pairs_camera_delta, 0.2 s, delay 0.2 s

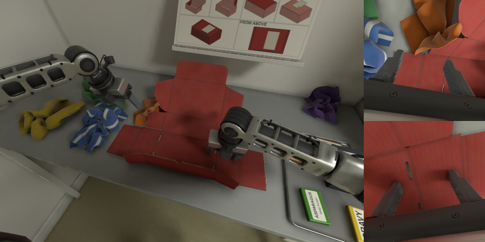R 139 119 564, 3 55 83, 97 19 -16, 80. L -193 -60 580, 27 43 86, 93 10 -35, 70. Base. Head 9 49. Camera 1358, 0 -66 -75

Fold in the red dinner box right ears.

R: position x=+0 y=+6 z=+7 rotation rx=-0.1 ry=-0.2 rz=+0.1 | L: position x=-19 y=-44 z=+65 rotation rx=+6.6 ry=+2.8 rz=-1.8 | base forward=+0 left=+0 turn_left=+0.0 | head pan=+0.0 tilt=-0.1
